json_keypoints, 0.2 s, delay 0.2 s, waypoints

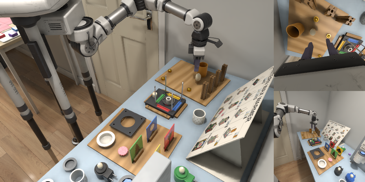R 776 19 133, -1 -1 -100, -3 -100 1, 44. Base. Camera 647 -860 754, -15 73 -66, 99 13 -8
{"arm": {"points": [776.8, 19.6, 253.3, 776.8, 51.1, 133.1, 775.0, -13.2, 133.4]}, "base": [0.0, 0.0, 0.000]}

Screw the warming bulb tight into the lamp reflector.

{"arm": {"points": [798.2, 44.8, 229.1, 787.5, 74.7, 108.9, 808.2, 13.8, 109.2]}, "base": [0.0, 0.1, 0.000]}
